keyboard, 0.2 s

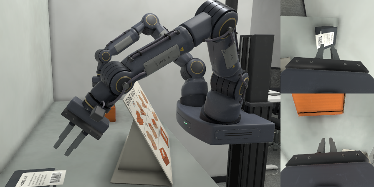R -183 279 1269, 0 100 0, 98 0 18, 14. L -192 256 609, -61 79 -5, -79 -61 -7, 22. Base. Camera 422, 0 19 98, 100 -1 0

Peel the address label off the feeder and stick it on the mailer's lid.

L> d6 f37 x3
